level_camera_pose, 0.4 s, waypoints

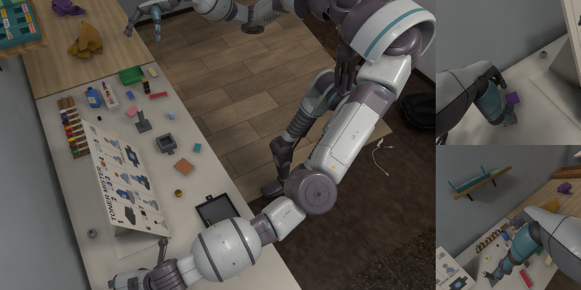R -291 844 1158, -28 64 -71, -90 8 43, 119, tips 21 -14 152, 30 130 154, 6 130 155. L -248 1132 293, -6 96 26, 97 0 23, 27, tips 24 -25 134, 25 -91 135, 8 -54 93. Base. Camera 1166, 1 81 59, 100 -1 0
R427711540472564429410508543119t500500500i500500500m500500500 L438783323494596526597500523027t500500500i500500500m500500500 B500500500

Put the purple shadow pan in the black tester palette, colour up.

L437789326494596526597500524026t501500500m500501499
